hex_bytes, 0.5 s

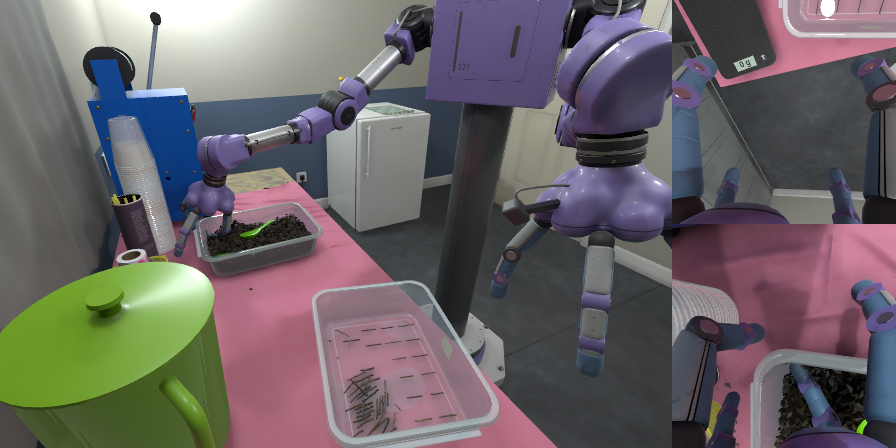R -395 490 892, -35 93 12, 88 37 -31, 49, tips 0 -45 179, 110 0 179, 0 23 179, -110 0 179. L 319 293 334, 14 98 -16, -80 20 57, 195, tips 0 110 179, 110 0 179, 0 -110 179, -110 0 179. Camera 1276, -1 46 89, 100 1 0

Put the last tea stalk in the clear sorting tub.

7F97DA7CE800800800C0D800800800800800800800800800800800800800800800800800800000800800800800800800800800800800800800
